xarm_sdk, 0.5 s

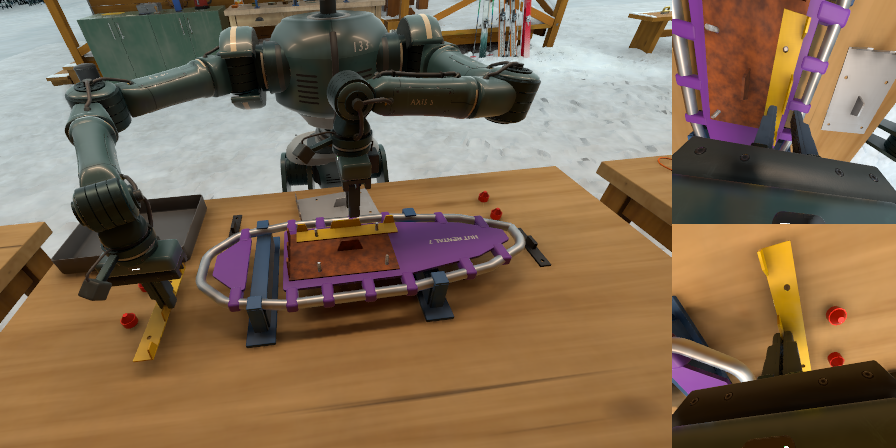R 532 -349 47, 0 1 -100, 0 -100 -1, 2. L 418 -2 127, 0 1 -100, -100 -2 0, 21. Base. Camera 917 -69 501, -77 5 -64, 10 99 -4
right.set_servo_cartesian([531.9, -349.0, 46.7, -179.5, -0.1, 0.1])
right.set_gripper_position(15)
left.set_servo_cartesian([418.2, -2.1, 127.1, 179.8, 0.5, -89.1])
left.set_gripper_position(160)
base.move(0.0, 0.0, 0.0)

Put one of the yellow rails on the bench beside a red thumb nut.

right.set_servo_cartesian([531.7, -351.6, 29.9, -179.5, -0.1, 0.1])
right.set_gripper_position(0)
left.set_servo_cartesian([417.3, -16.3, 117.9, 179.8, 0.5, -90.1])
base.move(-0.1, 0.1, 0.0)
